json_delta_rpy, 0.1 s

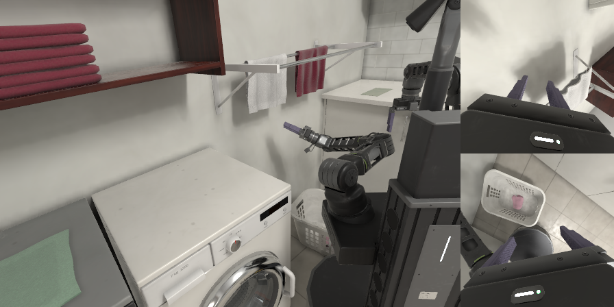R 433 -198 898, 0 0 -100, 0 -100 0, 110. L 636 329 876, 31 87 39, -85 7 51, 48. Camera -745 458 1377, 89 14 -43, 11 -99 -10

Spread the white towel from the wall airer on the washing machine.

{"left": {"position": {"x": -1.0, "y": -5.7, "z": 17.1}, "rotation": {"roll": 3.2, "pitch": 1.0, "yaw": 2.1}}}
